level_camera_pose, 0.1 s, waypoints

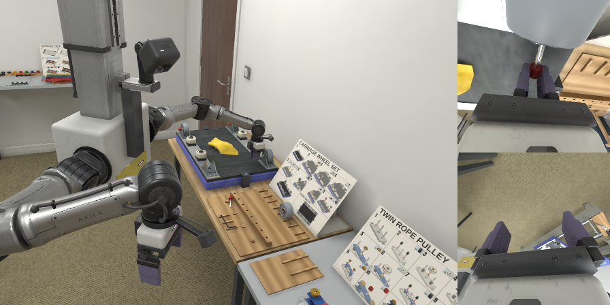R -101 494 472, 0 100 0, -24 0 -97, 94. L 200 820 1541, 0 100 0, 39 0 -92, 17. Base. Camera 932, 3 46 89, 100 -7 0
R475623368500600500476500403094 L550705635500600500539500408017 B500500500

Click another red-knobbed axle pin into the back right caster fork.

L551705636500600500539500408000 B500500499
